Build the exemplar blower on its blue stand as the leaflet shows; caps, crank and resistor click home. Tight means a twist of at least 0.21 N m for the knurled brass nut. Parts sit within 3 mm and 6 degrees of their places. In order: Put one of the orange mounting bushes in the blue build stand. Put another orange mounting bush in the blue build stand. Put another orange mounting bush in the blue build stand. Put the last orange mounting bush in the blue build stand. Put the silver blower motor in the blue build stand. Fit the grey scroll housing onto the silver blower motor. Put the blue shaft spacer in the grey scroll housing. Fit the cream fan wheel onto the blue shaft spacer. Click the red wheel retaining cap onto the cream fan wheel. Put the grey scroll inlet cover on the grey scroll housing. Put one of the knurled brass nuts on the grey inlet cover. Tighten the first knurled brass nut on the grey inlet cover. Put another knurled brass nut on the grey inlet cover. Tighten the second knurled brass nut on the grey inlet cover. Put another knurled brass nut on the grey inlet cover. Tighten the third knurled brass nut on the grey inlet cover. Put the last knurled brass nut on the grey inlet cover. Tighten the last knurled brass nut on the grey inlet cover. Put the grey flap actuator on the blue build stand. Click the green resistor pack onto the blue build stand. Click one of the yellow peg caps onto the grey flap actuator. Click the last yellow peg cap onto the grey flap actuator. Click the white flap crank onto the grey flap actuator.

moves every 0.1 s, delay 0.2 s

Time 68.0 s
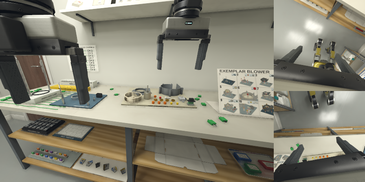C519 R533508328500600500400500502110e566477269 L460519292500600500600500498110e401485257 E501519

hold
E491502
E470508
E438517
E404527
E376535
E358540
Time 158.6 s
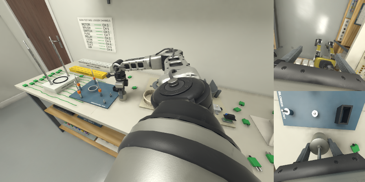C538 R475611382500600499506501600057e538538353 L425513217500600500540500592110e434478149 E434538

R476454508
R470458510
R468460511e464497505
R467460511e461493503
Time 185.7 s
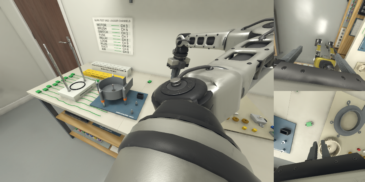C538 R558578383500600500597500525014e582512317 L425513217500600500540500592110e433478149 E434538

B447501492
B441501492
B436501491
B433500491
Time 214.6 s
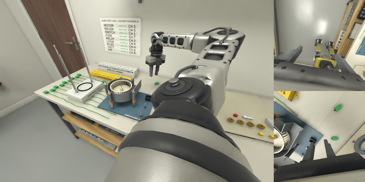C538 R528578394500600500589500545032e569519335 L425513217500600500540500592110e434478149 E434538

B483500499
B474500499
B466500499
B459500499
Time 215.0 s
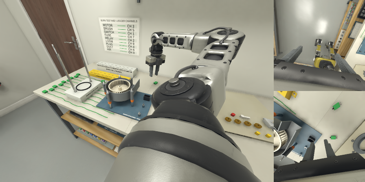C538 R528578394500600500589500545032e570519335 L425513217500600500540500592110e434478149 E434538

B451500498
B445500498
B440500498
B436500498
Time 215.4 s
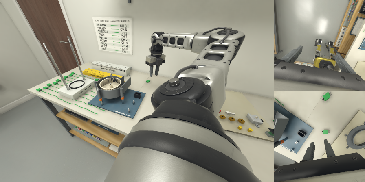C538 R528578394500600500589500545032e567519337 L425513217500600500540500592110e431478150 E434538

B432500498
B429500498
B428500498
B428501497
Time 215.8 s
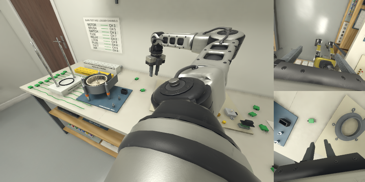C538 R528578394500600500589500545032e570519335 L425513217500600500540500592110e434478149 E434538

B429501497
B431500498
B434500498
B438500498
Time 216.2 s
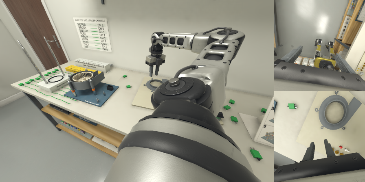C538 R528578394500600500589500545032e566519337 L425513217500600500540500592110e430478150 E434538

B443500498
B449500498
B456500498
B463500499
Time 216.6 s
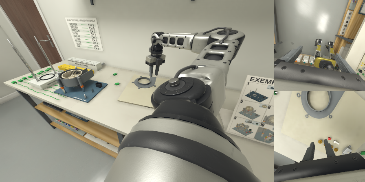C538 R528578394500600500589500545032e567519337 L425513217500600500540500592110e431478150 E434538

B471500499
B479500500
B488500500
hold
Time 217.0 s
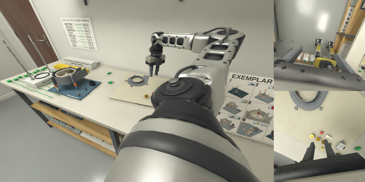C538 R528578394500600500589500545032e568519336 L425513217500600500540500592110e433478149 E434538

hold
hold
hold
hold
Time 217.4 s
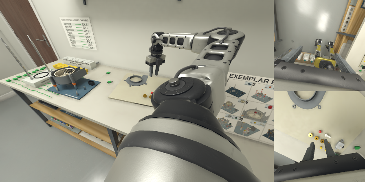C538 R528578394500600500589500545032e570519335 L425513217500600500540500592110e434478149 E434538

R500520500500500500503
R500540501
R501549501
R501547501
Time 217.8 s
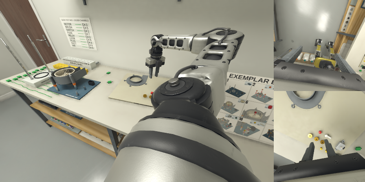C538 R528581394500600500589500545035e569519336 L425513217500600500540500592110e434478149 E434538

R501542501
R500537501
R500528501
R500519500
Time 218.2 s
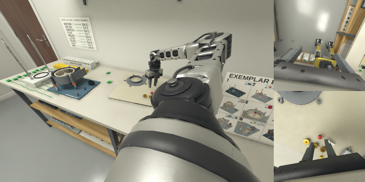C538 R528603395500600500589500545035e566522339 L425513217500600500540500592110e434478149 E434538

R500510500
R500503500
hold
hold
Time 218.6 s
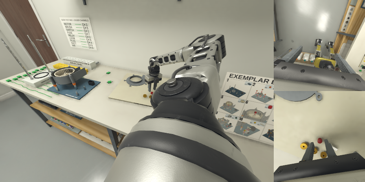C538 R528610395500600500589500545035e564523341 L425513217500600500540500592110e434478149 E434538

R501510499
R502520499
R501519500
R500511500
hold
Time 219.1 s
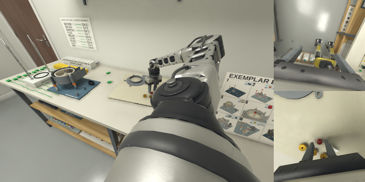C538 R529613395500600500589500545035e563524342 L425513217500600500540500592110e434478149 E434538

R500501500
hold
hold
R500500500500500500465
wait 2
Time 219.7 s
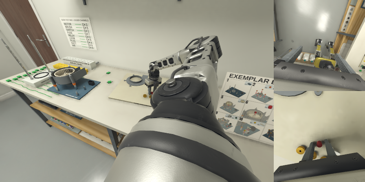C538 R529617395500600500589500545035e562525342 L425513217500600500540500592110e434478149 E434538

hold
hold
hold
R500491500e505501497
R499475500
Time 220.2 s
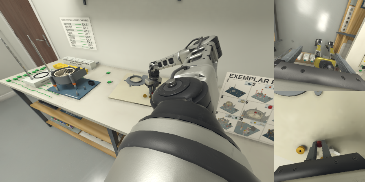C538 R529617395500600500589500545017e562525342 L425513217500600500540500592110e434478149 E434538

R489465496
R472465490
R459469486
R454472485
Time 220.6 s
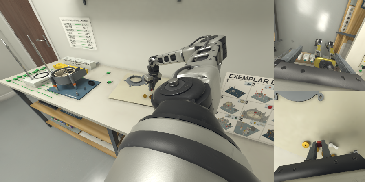C538 R525607394500600500589500545017e565524340 L425513217500600500540500592110e434478149 E434538

R453473484
R453474484
R453474484
R453474484499501500500
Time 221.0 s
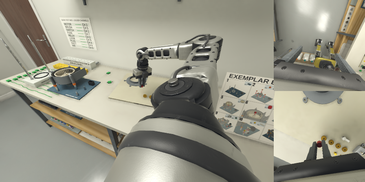C538 R506594387500600500589500545017e562524342 L425513217500600500540500592110e434478149 E434538

R455475485
R457476486
R463480488
R472485490
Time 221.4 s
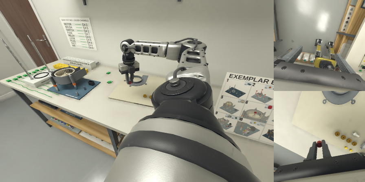C538 R487583380500600500590500544017e553529348 L425513217500600500540500592110e434478149 E434538

R482490494
hold
hold
hold
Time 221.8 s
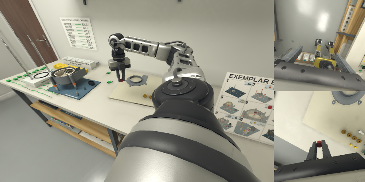C538 R477578377500600500590500544017e543533352 L425513217500600500540500592110e434478149 E434538

hold
B501500500
B505500500
B512500500
B520500500
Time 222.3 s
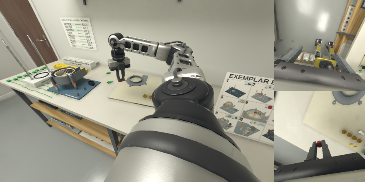C538 R476578377500600499590500544017e543533352 L425513217500600500540500592110e434478149 E434538

B529500500
B537500501
B544500501
B551500501
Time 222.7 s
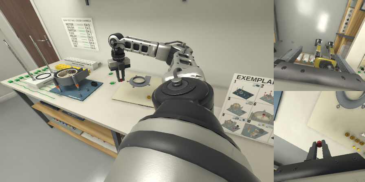C538 R476578377500600499590500545017e545533351 L425513217500600500540500592110e435478148 E434538

R499500500 B557500500
B562500500
B565500501
B568500501
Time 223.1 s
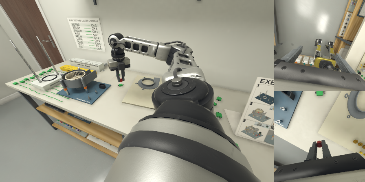C538 R476578377500600499590500545017e546533350 L425513217500600500540500592110e437478147 E434538

B571500501
B573500501
B573500501
B571500500
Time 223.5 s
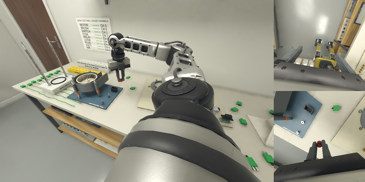C538 R476578377500600499590500545017e547533350 L425513217500600500540500592110e437478147 E434538

B569500500
B566500501
B562500501
B557500501
